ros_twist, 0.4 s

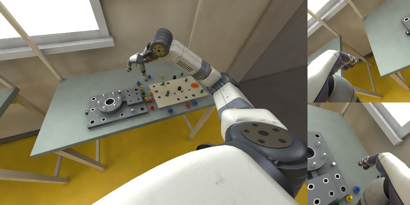R 573 -183 211, 14 6 -99, 89 43 15, 96, tips 15 -12 123, 23 106 124, 6 106 125, -10 40 67, -22 39 60. L 373 399 324, 0 0 -100, -100 0 0, 96, tips 15 12 123, 21 -106 124, 4 -106 125, -13 -107 122, -28 -104 102. Base. Head -28 50. Camera 118 -36 542, 56 -30 -77, -47 -88 0

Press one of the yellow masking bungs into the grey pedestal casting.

right_twist: {linear: {x: -0.045, y: -0.057, z: -0.044}, angular: {x: -0.09, y: 0.26, z: -0.21}}
right_gripper: {position: 0.096}
right_thumb: {thumb_x: 0.000, thumb_y: 0.000, thumb_z: 0.000}
right_index: {index_x: 0.000, index_y: 0.000, index_z: 0.000}
right_middle: {middle_x: 0.000, middle_y: 0.000, middle_z: 0.000}
right_ring: {ring_x: 0.000, ring_y: 0.000, ring_z: 0.000}
right_little: {little_x: 0.000, little_y: 0.000, little_z: 0.000}
left_twist: {linear: {x: 0.000, y: 0.000, z: 0.000}, angular: {x: 0.00, y: 0.00, z: 0.00}}
left_gripper: {position: 0.096}
left_thumb: {thumb_x: 0.000, thumb_y: 0.000, thumb_z: 0.000}
left_index: {index_x: 0.000, index_y: 0.000, index_z: 0.000}
left_middle: {middle_x: 0.000, middle_y: 0.000, middle_z: 0.000}
left_ring: {ring_x: 0.000, ring_y: 0.000, ring_z: 0.000}
left_little: {little_x: 0.000, little_y: 0.000, little_z: 0.000}
cmd_vel: {linear: {x: 0.000, y: 0.000}, angular: {z: 0.000}}
head: {pan: 0.00, tilt: 0.00}
